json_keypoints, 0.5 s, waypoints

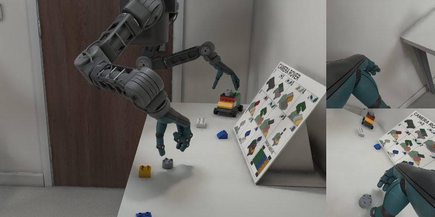R 223 -674 64, -1 1 -100, 68 74 0, 48, tips 15 15 124, 24 79 125, 6 78 125, -10 40 66. L 360 232 41, 1 0 -100, -100 0 -1, 96, tips 15 12 123, 21 -106 124, 4 -106 125, -13 -107 122. Base. Camera 359 -1556 449, -17 94 -29, 98 18 1
{"right": {"points": [225.1, -675.4, 184.2, 200.5, -699.3, 64.2, 246.5, -649.0, 64.1], "thumb": [15.4, 15.3, 124.4], "index": [23.6, 78.6, 125.2], "middle": [5.7, 78.4, 124.8], "ring": [-10.0, 39.8, 65.9]}, "left": {"points": [359.6, 231.3, 160.8, 302.4, 231.5, 40.5, 418.4, 231.8, 41.2], "thumb": [15.0, 12.0, 123.1], "index": [21.1, -105.7, 124.2], "middle": [4.0, -106.2, 125.3], "ring": [-12.6, -106.9, 121.5]}, "base": [0.0, 0.0, 0.000]}

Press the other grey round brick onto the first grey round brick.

{"right": {"points": [214.3, -666.1, 160.5, 189.5, -690.4, 40.7, 235.4, -640.3, 40.3], "thumb": [15.4, 14.8, 124.4], "index": [24.1, 78.0, 125.2], "middle": [5.7, 79.0, 124.7], "ring": [-10.0, 40.5, 65.4]}, "left": {"points": [359.7, 231.3, 160.9, 302.5, 231.5, 40.6, 418.5, 231.9, 41.3]}, "base": [0.1, 0.0, 0.000]}
